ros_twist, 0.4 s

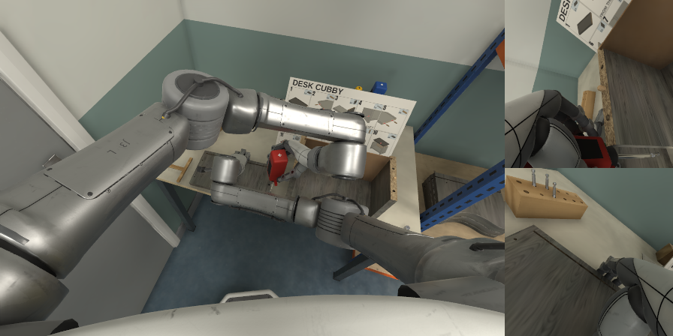R 610 17 806, -2 1 -100, 94 -35 -3, 104, tips 6 -38 116, 25 137 117, 7 136 118, -11 136 115. L 504 -120 988, -4 56 -83, -99 -13 -5, 36, tips 14 -22 134, 27 -73 135, 6 -75 135, -10 -76 131. Base. Head -5 56. Camera 127 -7 1574, 56 -5 -83, -9 -100 0

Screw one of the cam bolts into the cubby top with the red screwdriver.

right_twist: {linear: {x: 0.000, y: 0.000, z: 0.000}, angular: {x: 0.00, y: 0.00, z: 0.00}}
right_gripper: {position: 0.104}
right_thumb: {thumb_x: 0.000, thumb_y: 0.002, thumb_z: 0.000}
right_index: {index_x: 0.000, index_y: 0.000, index_z: 0.000}
right_middle: {middle_x: 0.000, middle_y: 0.000, middle_z: 0.000}
right_ring: {ring_x: 0.000, ring_y: 0.000, ring_z: 0.000}
left_twist: {linear: {x: 0.000, y: -0.001, z: -0.007}, angular: {x: 0.00, y: 0.00, z: 0.00}}
left_gripper: {position: 0.020}
left_thumb: {thumb_x: 0.002, thumb_y: 0.000, thumb_z: 0.000}
left_index: {index_x: 0.000, index_y: 0.000, index_z: 0.000}
left_middle: {middle_x: 0.000, middle_y: 0.000, middle_z: 0.000}
left_ring: {ring_x: 0.000, ring_y: 0.000, ring_z: 0.000}
cmd_vel: {linear: {x: 0.000, y: 0.000}, angular: {z: 0.000}}
head: {pan: 0.00, tilt: 0.00}
